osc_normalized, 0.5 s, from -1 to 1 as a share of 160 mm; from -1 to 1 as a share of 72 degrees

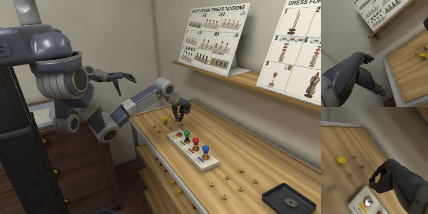R 560 15 93, 1 0 -100, 93 38 1, 4, tips 15 33 124, 16 57 125, 7 46 63, -10 42 56, -22 42 51. L 399 351 201, 50 -1 -87, -87 0 -50, 96, tips 15 12 123, 21 -106 124, 4 -106 125, -13 -107 122, -28 -104 102. Base. Camera 93 -819 589, 36 84 -41, 90 -43 -8

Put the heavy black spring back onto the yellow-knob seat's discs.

[-0.217, -0.301, 0.059, 0.000, 0.000, 0.000, 1.00, 0.000, 0.000, 0.000, 0.000, 0.000, 0.000, 0.000, 0.000, 0.000, 0.000, 0.000, 0.000, 0.000, 0.000, 0.000, -0.001, -0.002, 0.001, 0.000, 0.000, 0.000, -1.00, 0.000, 0.000, 0.000, 0.000, 0.000, 0.000, 0.000, 0.000, 0.000, 0.000, 0.000, 0.000, 0.000, 0.000, 0.000, 0.000, 0.000, 0.000]
